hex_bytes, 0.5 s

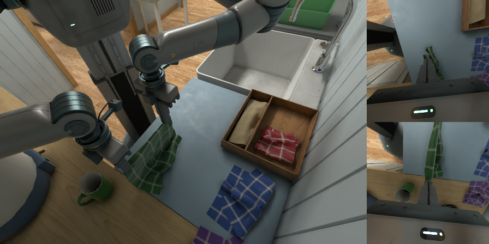R -232 509 216, 1 100 0, 83 -1 -55, 3. L -118 507 386, 0 100 -1, 83 0 -55, 2. Base. Camera 669, -9 81 59, 99 11 0

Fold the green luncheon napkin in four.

A8F6B046D811808803F8DAE36A546F800800800FFF800800800
